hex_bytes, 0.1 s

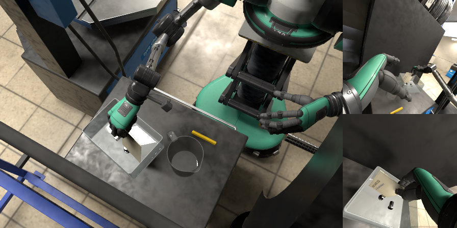R -176 919 326, -14 98 -13, -66 -19 -73, 0, tips 15 43 124, 19 53 125, 4 52 125, -11 45 120, -27 51 109. L 251 729 333, -84 39 37, 51 36 78, 96, tips 15 12 123, 21 -106 124, 4 -106 125, -13 -107 122, -28 -104 102. Camera 1826, -2 92 39, 100 3 0

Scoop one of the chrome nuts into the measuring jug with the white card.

8008027F5800800800FFF80B83E7C77F87DE7E58007EB7F1800800800800800800800800800800800800000800800800800800800800800800800800800800800800
